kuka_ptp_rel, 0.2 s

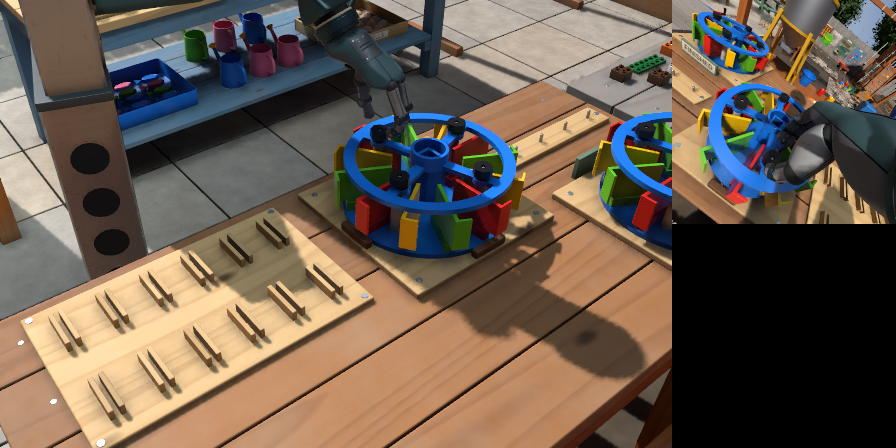R joints 56 35 136 -29 14, 324 -354 129, 14 5 -99, 38 -93 1, 41, tips 15 18 124, 21 75 126, 4 73 125. Torso joints 724. Base. Camera -50 -1188 680, 26 73 -64, 94 -34 0

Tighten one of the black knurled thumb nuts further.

PTP_REL {A1 2.48, A2 0.32, A3 -5.98, A4 6.19, A5 -10.64}
GRIP(39.9)
SET_thumb({thumb_x -0.2, thumb_y 1.3, thumb_z 0.2})
SET_index({index_x -0.1, index_y -1.1, index_z -0.6})
